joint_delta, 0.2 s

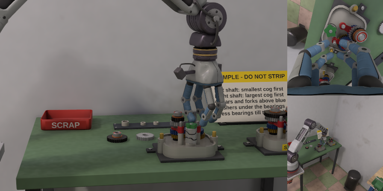R joints -14 38 89 1 52 -104, 893 152 95, 0 1 -100, -47 88 1, 22, tips 19 -20 146, 18 18 146, -18 11 144, -18 -12 144. Torso joints 375. Camera 581 -983 406, 14 97 -21, 99 -14 0

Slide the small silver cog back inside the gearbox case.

R499479485500536501509t500497500i500505501m500511502r500489502
